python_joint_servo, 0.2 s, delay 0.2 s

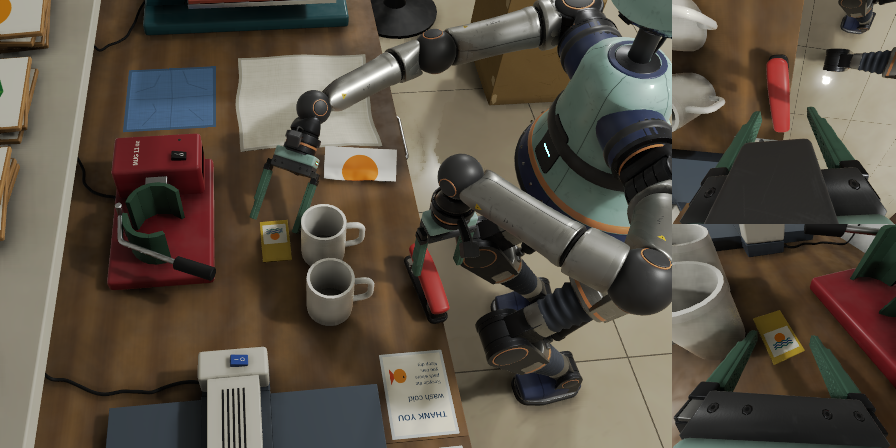R joints 80 -1 -78 29 -66 44 -51, 686 77 27, 38 72 -57, 88 -47 -1, 78. L joints 125 52 -116 108 110 -87 -27, 412 247 95, 0 0 -100, -98 -21 0, 67. Torso joints 201. Camera 690 900 1105, -9 -60 -80, -99 11 3
right.servo_j([1.390, -0.010, -1.358, 0.511, -1.150, 0.769, -0.887])
right.gripper.move(0.078)
left.servo_j([2.183, 0.910, -2.019, 1.883, 1.926, -1.514, -0.476])
left.gripper.move(0.067)
torso.move(0.201)

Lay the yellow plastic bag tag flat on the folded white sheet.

right.servo_j([1.366, -0.072, -1.327, 0.389, -1.128, 0.778, -0.984])
left.servo_j([2.181, 0.909, -2.020, 1.879, 1.926, -1.513, -0.479])
